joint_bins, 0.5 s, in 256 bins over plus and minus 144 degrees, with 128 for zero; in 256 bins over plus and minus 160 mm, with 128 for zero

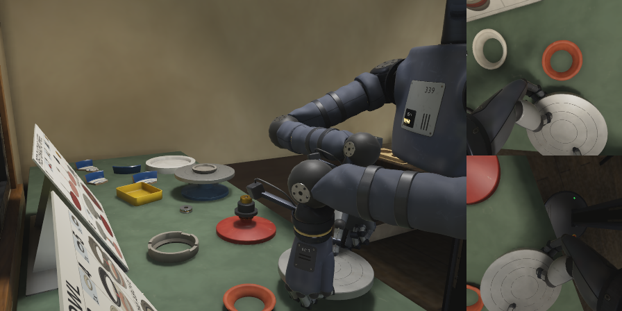R joints 65 4 -94 113 57 -90 -121, 342 112 44, 47 55 -69, -45 -53 -72, 15, tips 15 30 123, 24 64 125, 6 57 124, -10 42 56, -22 41 51. L joints 59 57 -73 107 81 -85 97, 428 214 44, -46 -55 -69, -45 -53 72, 15, tips 15 -30 123, 24 -64 125, 5 -57 124, -10 -43 56, -22 -41 51. Torso joints 676. Base. Camera 643 800 434, -12 -96 -24, -99 12 0

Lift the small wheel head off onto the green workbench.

128 129 128 129 128 128 129 58 126 106 135 130 143 132 129 140 132 128 127 128 128 128 128 128 128 128 127 128 128 127 58 125 150 135 130 113 132 128 116 133 128 128 128 128 128 128 128 128 128 128
